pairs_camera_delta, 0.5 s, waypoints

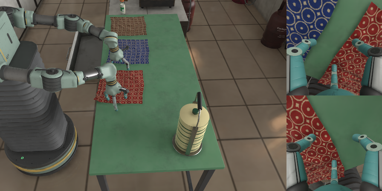R -159 35 1349, 9 70 71, -83 44 -33, 105, tips 0 -61 147, 52 30 147, -52 30 147. L -156 -198 1554, 17 62 77, 88 25 -40, 103, tips 0 60 147, 51 -30 147, -51 -30 147. Base. Camera 1847, 1 -67 -74

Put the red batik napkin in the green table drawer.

R: position x=+0 y=+3 z=+3 rotation rx=+0.0 ry=-0.1 rz=+0.3 grip=+7 thumb thumb_x=+0 thumb_y=-3 thumb_z=+0 index index_x=+4 index_y=+2 index_z=+0 middle middle_x=-3 middle_y=+2 middle_z=+0 | L: position x=+0 y=+3 z=+3 grip=+1 thumb thumb_x=+0 thumb_y=+1 thumb_z=+0 index index_x=+1 index_y=-1 index_z=+0 middle middle_x=-1 middle_y=+0 middle_z=+0 | base forward=+0 left=+0 turn_left=+0.0
